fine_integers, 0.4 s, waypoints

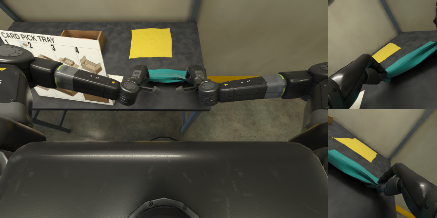R 452 -127 67, 42 9 -91, 91 4 42, 0, tips 14 39 124, 21 51 126, 6 51 125, -13 47 121, -28 49 110. L 454 90 65, 41 -10 -91, -91 6 -42, 0, tips 13 -44 124, 22 -50 126, 2 -52 127, -12 -47 122, -28 -49 109. Base. Head 0 66. Camera 60 0 573, 39 0 -92, 0 -100 0
45245,-12703,6668,19518,20700,5201,0,1438,3889,12394,2138,5110,12590,636,5111,12516,-1294,4708,12144,-2779,4908,10966,45436,8986,6517,-19261,21001,-5284,0,1284,-4421,12376,2165,-4999,12558,240,-5184,12724,-1205,-4674,12196,-2778,-4878,10920,0,0,0,8,11519

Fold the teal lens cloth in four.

41276,-12672,4505,19120,20281,5833,14,2107,7963,9987,1843,2528,11301,517,3923,11840,-1291,4786,12194,-2776,4982,10960,41534,9003,4248,-18817,20619,-5823,0,2173,-8358,9906,1800,-2386,11154,546,-3584,11801,-1202,-4770,12194,-2716,-4955,10955,-1,-17,0,11,11515
